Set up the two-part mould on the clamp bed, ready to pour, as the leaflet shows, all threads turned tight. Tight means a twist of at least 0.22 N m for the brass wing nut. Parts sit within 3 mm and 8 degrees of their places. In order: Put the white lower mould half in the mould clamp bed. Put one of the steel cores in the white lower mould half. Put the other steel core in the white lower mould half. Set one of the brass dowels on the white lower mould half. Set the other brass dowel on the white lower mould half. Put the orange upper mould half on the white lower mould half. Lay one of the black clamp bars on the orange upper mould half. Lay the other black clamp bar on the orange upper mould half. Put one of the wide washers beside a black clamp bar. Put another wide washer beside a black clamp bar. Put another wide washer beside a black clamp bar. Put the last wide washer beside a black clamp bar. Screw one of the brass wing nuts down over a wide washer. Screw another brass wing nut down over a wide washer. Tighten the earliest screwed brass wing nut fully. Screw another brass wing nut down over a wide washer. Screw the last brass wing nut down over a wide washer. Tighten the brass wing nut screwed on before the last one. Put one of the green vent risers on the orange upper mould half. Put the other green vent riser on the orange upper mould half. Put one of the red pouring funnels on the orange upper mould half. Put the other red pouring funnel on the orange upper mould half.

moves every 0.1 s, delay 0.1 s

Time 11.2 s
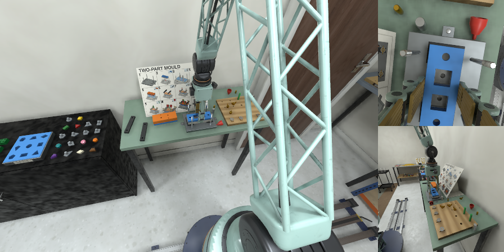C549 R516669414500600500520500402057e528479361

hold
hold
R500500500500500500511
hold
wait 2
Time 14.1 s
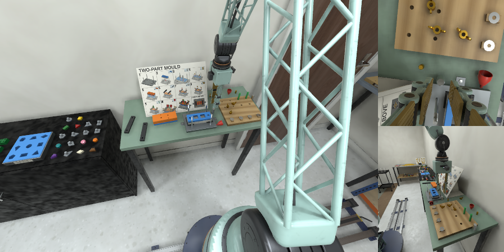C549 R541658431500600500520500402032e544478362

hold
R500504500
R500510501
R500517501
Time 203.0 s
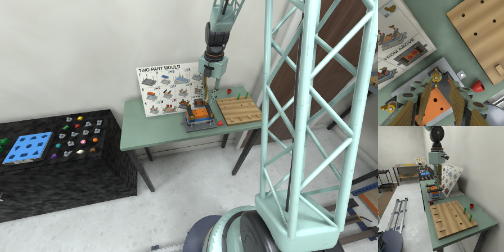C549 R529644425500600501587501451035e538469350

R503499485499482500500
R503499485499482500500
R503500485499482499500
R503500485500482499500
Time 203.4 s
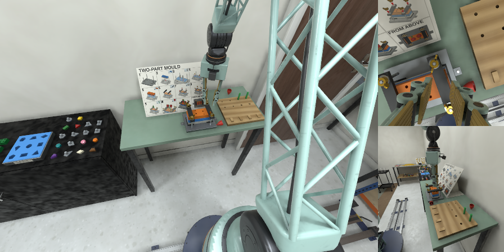C549 R530643418500600500597500477035e539466346

R503501485500482500500
R503500485499482500500
R503501485499482500500
R503501485499482500500
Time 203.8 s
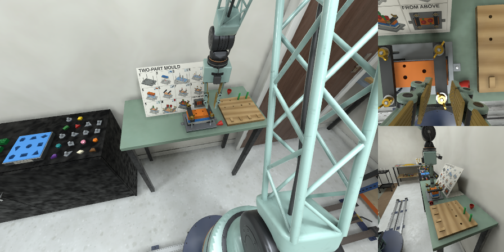C549 R532644411500600501600500504035e540464342

R504502484499482500500
R503503487499483500500
R502505489500485500500
R501505493500489500500
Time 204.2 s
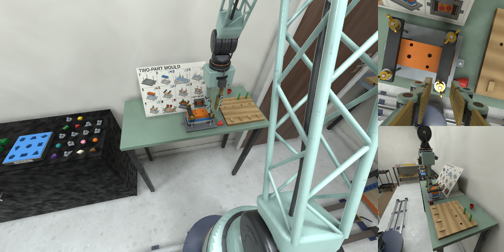C549 R533645405500600500595500531035e540462340

R500504496499494500500
R500501499
hold
hold
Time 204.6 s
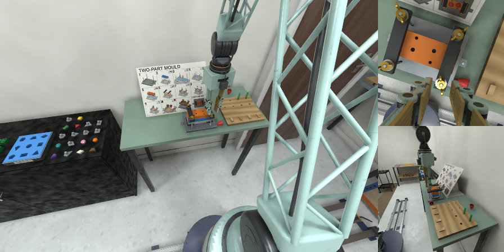C549 R533646404500600500592500538035e541462340

R500505500500502500500
R500511500500503500500
R500513500500504500500
R500511499500504500500
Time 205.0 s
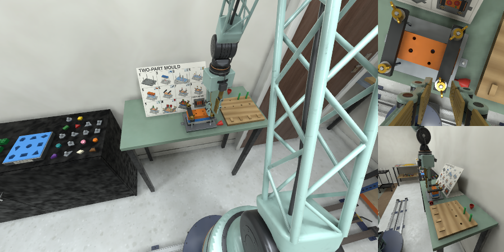C549 R533649404500600500594500535035e540463342

R500507499
R500505501
hold
hold
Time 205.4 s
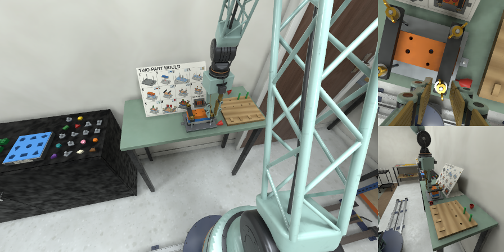C549 R533652404500600500595500533035e540465345

R500500500500500500473
hold
hold
hold
hold
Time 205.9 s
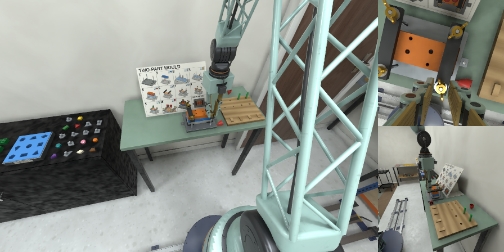C549 R533652404500600500595500533022e540465345

hold
R500500500500503500500
R500500500500515499500
R500500500500527499500
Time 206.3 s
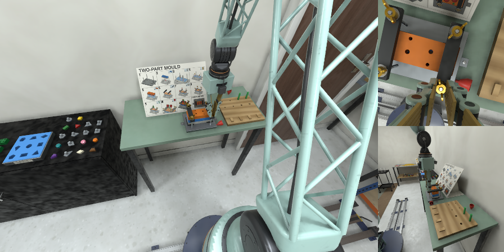C549 R533652404500600500595500531016e540465345

R500500500500533500500
R500500500500535501500
R500500500500535500500
R500500500500535500500
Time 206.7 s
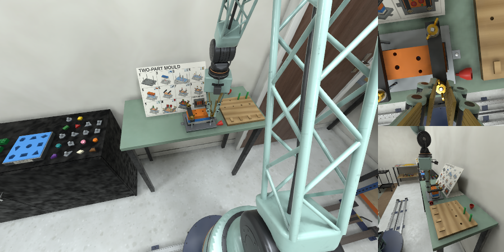C549 R533652404500600500599500486016e540465345

R500500500500535500500
R500500500500535500500
R500500500500535500500
R500500500500534500500
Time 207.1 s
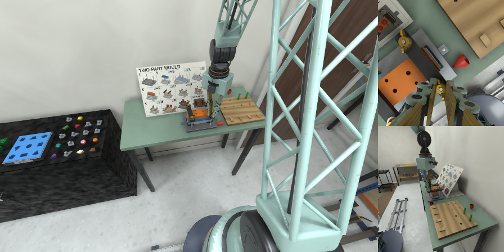C549 R533652404500600500579499439016e540465345

R500500500500526500500
R500500500501518500500
R500500500500497500500
hold
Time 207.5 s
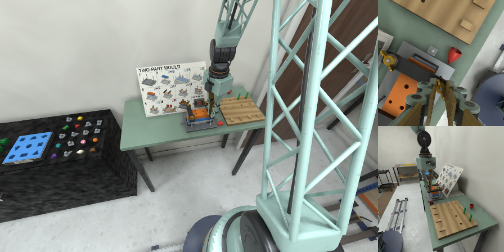C549 R533652404500600500552500415016e540465345

hold
hold
hold
R500500500500499500516
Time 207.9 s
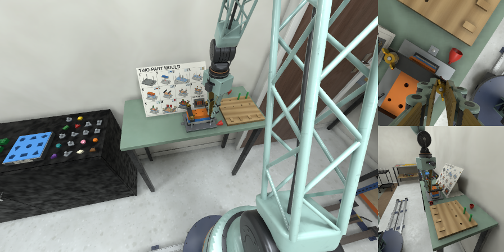C549 R533652404500600500558500418016e540465345

hold
hold
hold
hold
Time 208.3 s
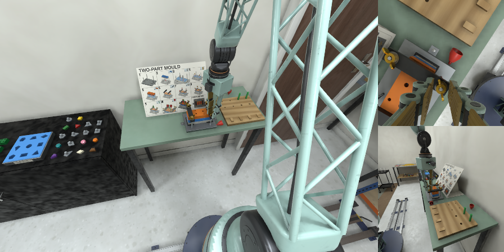C549 R533652404500600500558500419032e540465345

hold
R500498500
R500488500
R500479500
R503482503500501500500
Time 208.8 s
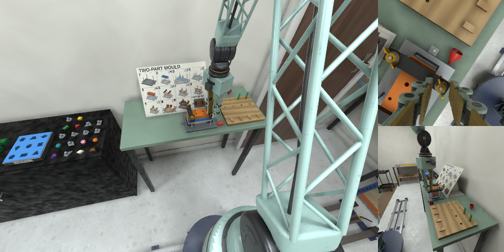C549 R533650404500600500558499419032e540464343

R508493508500503500494
R518500520500505500500
R528499530500507500500
R535499537500509500500
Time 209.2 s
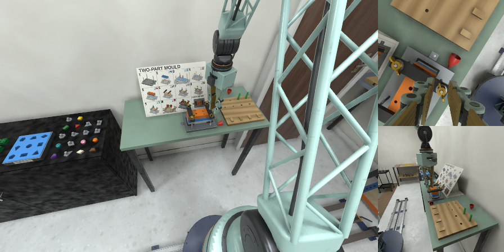C549 R537645408500600500555500416026e543463342

R537499539500510500500
R537500540501510500500
R537501540501510499500
R538501539501510499500
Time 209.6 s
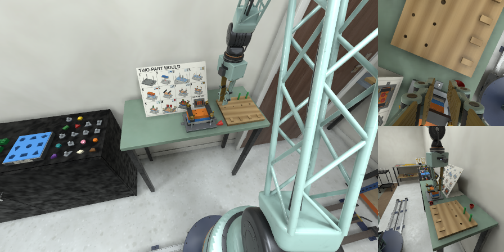C549 R553645425499600499543499410026e552469350

R538501540502510498500
R538501540502511498500
R537503540502510499500
R538505541502510499500
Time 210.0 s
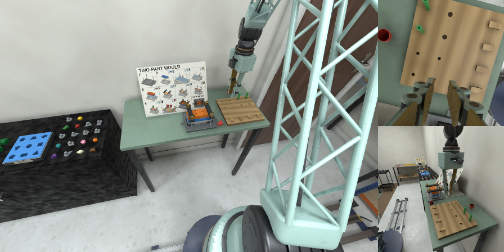C549 R569645442499600498528499404026e561477360

R536507539502510498500
R530509532502508498500
R523511525502506498500
R514510515502505499500
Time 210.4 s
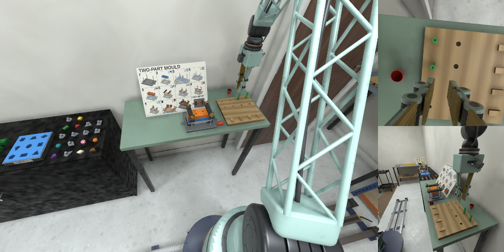C549 R584648458499600498514498401026e569487370

R506509507502503499500
R501505502
hold
hold
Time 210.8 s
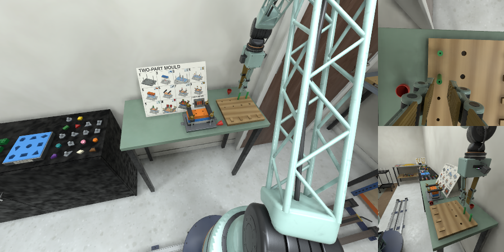C549 R588651462499600499509499400026e572491373

hold
R501504501
R501510502
R501519502
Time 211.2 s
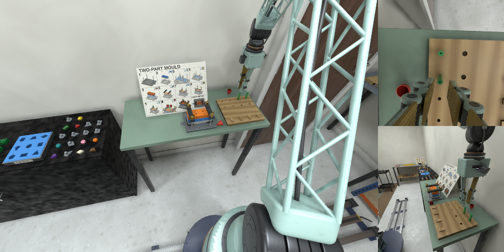C549 R588652462500600500510500400026e572491373

R500524501
R500524501
R500519500
R500512500
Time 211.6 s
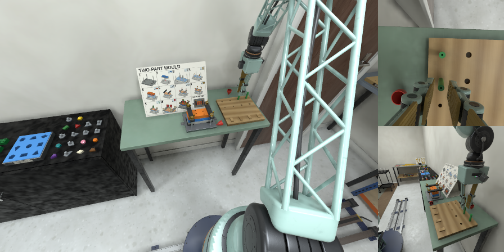C549 R588661463500600500510500400026e572496377

R500505500
hold
R500500500500500500474
hold
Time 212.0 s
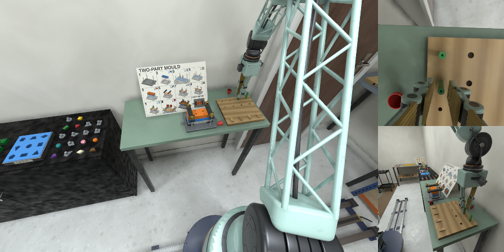C549 R588664463500600500510500400026e573498379

hold
hold
hold
hold
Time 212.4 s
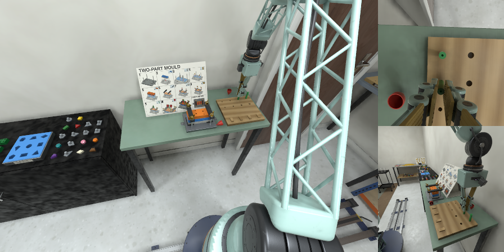C549 R588664463500600500510500400011e573498379

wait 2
R500489500
R499478499
R495473493
R490476486
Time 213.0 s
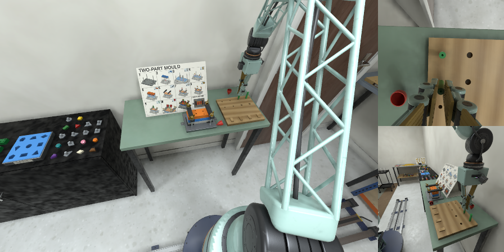C549 R588659463500600500510500400011e572495377

R482478475
R475479465
R471484460
R469487458
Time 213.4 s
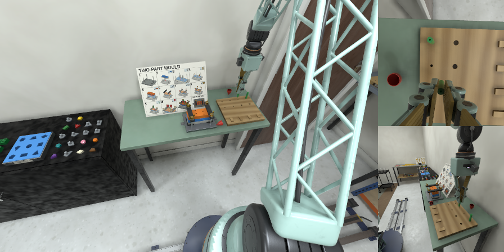C549 R581650453500600501510501400011e567484367

R467490460
R465490462
R462491465
R459491468
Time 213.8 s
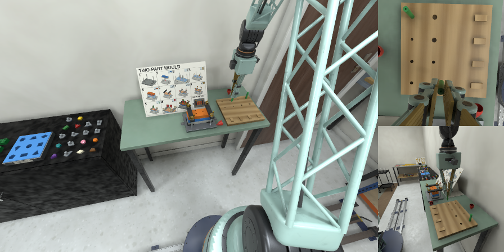C549 R567645435501600502509502400011e559472355

R456490474
R453490479
R451491483
R449491488
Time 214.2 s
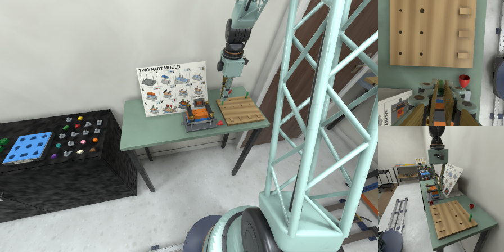C549 R548640423501600501509501400011e548466346

R448492492
R448494495
R448498495
R451503495
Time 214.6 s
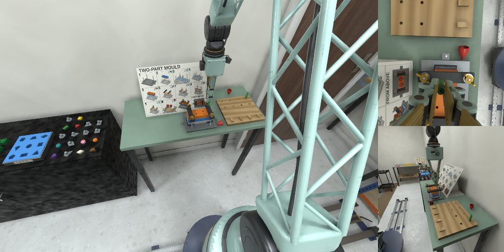C549 R526637419502600500510500400011e537464342

R464511497
R479518499
R491517500
R498512501
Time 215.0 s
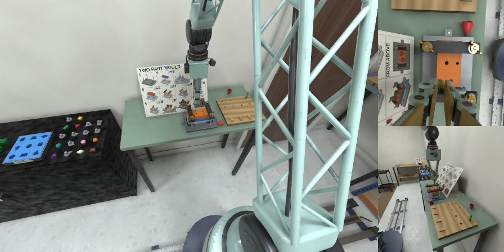C549 R510641417501600500510500400011e528466343

R501505500
hold
hold
hold
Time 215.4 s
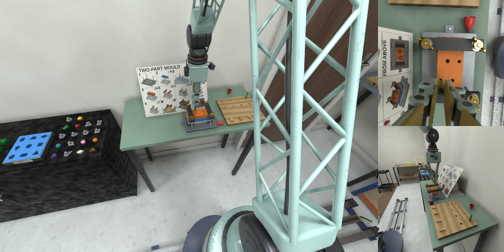C549 R510644417500600500510500400011e528467345

hold
R500501501
R500502502
R500503501
R500504500
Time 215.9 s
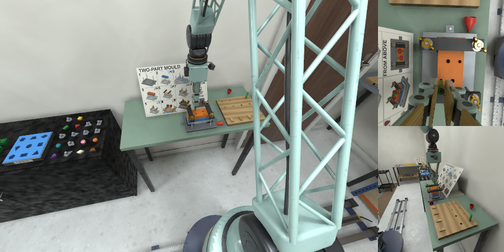C549 R510644418500600500510500400011e528468346

R500505500501500500500
R500505500
R500505500
R500506500
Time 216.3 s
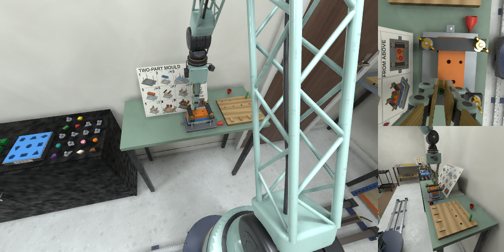C549 R510646418500600500510500400011e527468347

R500507500
R500507500
R500508500
R500509500
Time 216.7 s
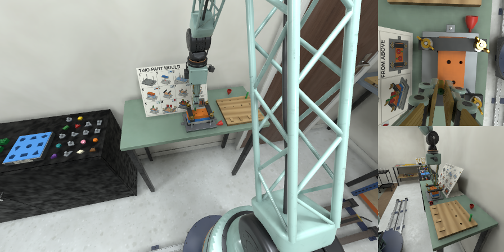C549 R510647418500600501510501400011e527469348

R499510501
R499510501
hold
hold
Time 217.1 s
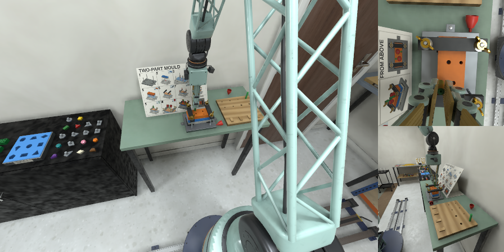C549 R510648418500600500509500400011e527470349

hold
R500505501
R500501501500500500511
R500500500
hold
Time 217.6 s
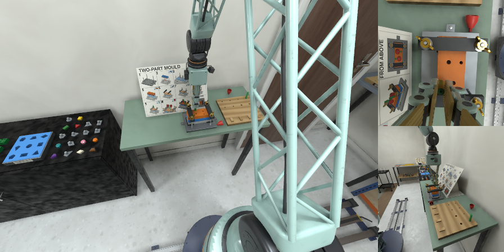C549 R510648418500600500509500400011e527469348

hold
R499497501
R500485501
R501473500
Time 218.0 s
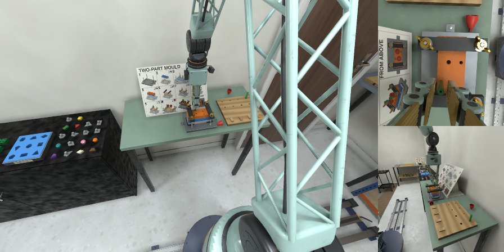C549 R510648418500600500509500400022e527469348

R504474501
R509485505499500500504
R524494513
R538497520
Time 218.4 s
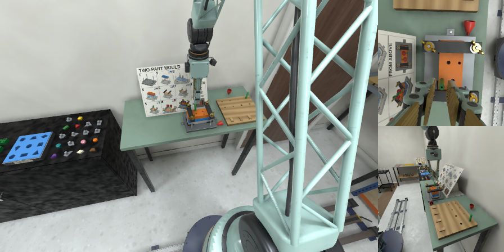C549 R512638419500600501509500400022e530465342

R547501524
R548505525
R549507524
R549508525
